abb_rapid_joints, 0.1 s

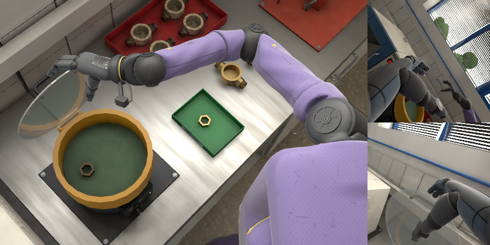R joints 48 61 -38 106 24 -57 72, 592 -405 466, 58 9 -81, 76 -42 50, 83, tips 16 -11 104, 26 92 106, 7 92 106. L joints 17 27 -24 128 59 -32 84, 414 51 495, -3 -98 17, -100 4 8, 83, tips 17 11 104, 26 -92 107, 7 -92 107. Torso joints 606. Camera 394 113 1408, -6 -41 -91, -100 1 6
T_ROB_R: MoveAbsJ [47.8,61.5,-37.7,105.5,23.5,-57.0,71.7], vmax, fine, tool0;
T_ROB_R: g_MoveTo 82.6;
T_ROB_R: Set_thumb [16.3,-10.8,104.1];
T_ROB_R: Set_index [26.3,91.8,106.5];
T_ROB_R: Set_middle [7.2,91.8,106.5];
T_ROB_L: MoveAbsJ [16.6,26.9,-24.2,127.8,58.6,-32.0,83.8], vmax, fine, tool0;
T_ROB_L: g_MoveTo 82.6;
T_ROB_L: Set_thumb [16.7,10.8,104.2];
T_ROB_L: Set_index [26.3,-91.7,106.6];
T_ROB_L: Set_middle [7.2,-91.7,106.6];
Set_torso [606.0];

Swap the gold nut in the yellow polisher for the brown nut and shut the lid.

T_ROB_R: MoveAbsJ [46.8,59.6,-38.5,102.7,19.0,-55.3,72.0], vmax, fine, tool0;
T_ROB_R: Set_thumb [16.4,-11.0,104.5];
T_ROB_R: Set_index [26.3,92.0,106.4];
T_ROB_R: Set_middle [7.2,92.0,106.4];
T_ROB_L: MoveAbsJ [16.6,26.9,-24.2,128.0,58.6,-32.0,83.9], vmax, fine, tool0;
